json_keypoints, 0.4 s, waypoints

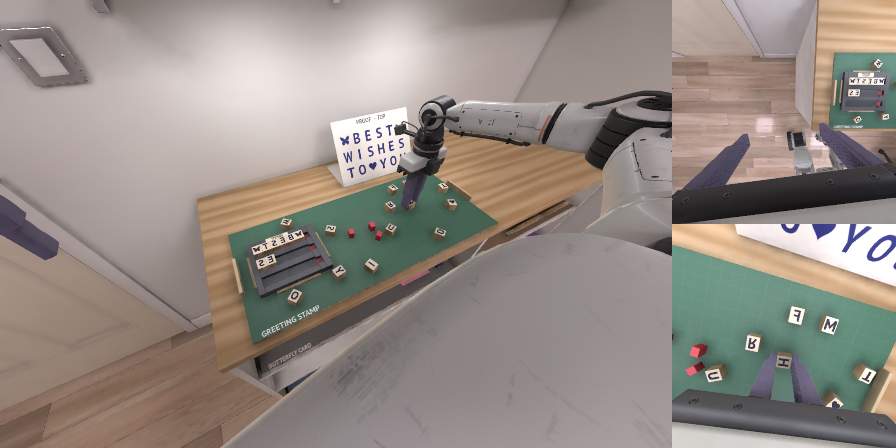R 426 -527 34, 0 0 -100, -2 -100 0, 25. L 440 199 297, 0 0 -100, 0 -100 0, 128. Base. Camera 135 -46 492, 55 -39 -74, -58 -82 0
{"right": {"points": [425.9, -527.0, 154.0, 426.0, -504.6, 33.9, 425.1, -549.8, 34.0]}, "left": {"points": [440.1, 199.4, 417.2, 440.1, 125.4, 297.2, 440.1, 273.4, 297.2]}, "base": [0.0, 0.0, 0.000]}

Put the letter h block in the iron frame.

{"right": {"points": [427.0, -515.2, 195.3, 428.2, -494.9, 75.3, 425.3, -535.9, 75.4]}}
